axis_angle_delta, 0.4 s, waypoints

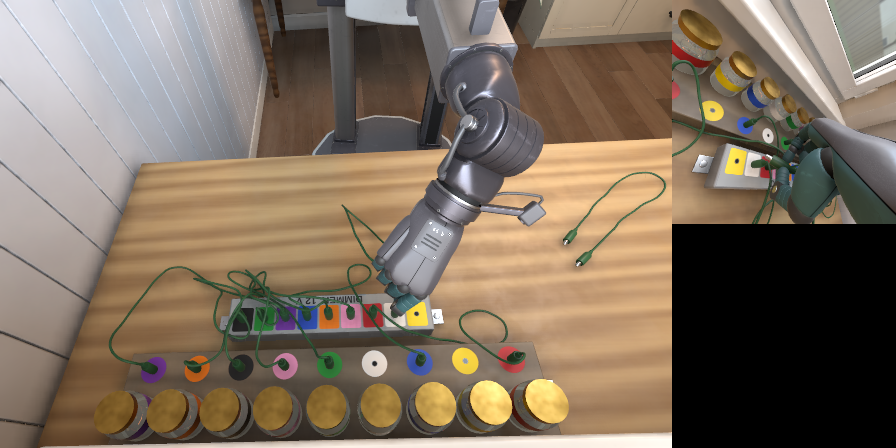R 804 20 102, -10 -28 -95, 93 -36 0, 0, tips 18 37 104, 19 59 105, 7 33 70, -8 29 64, -17 31 56. Base. Camera 1026 -17 582, -55 -11 -83, -12 99 -5

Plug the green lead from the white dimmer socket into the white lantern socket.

position: 1.1 -1.2 1.0; rotation: -0.29 0.07 0.96 16.8; thumb: 0.1 0.7 -0.6; index: 0.2 -0.9 -0.6; middle: 0.0 0.0 -0.1; ring: 0.0 0.0 -0.1; little: 0.0 0.0 0.1
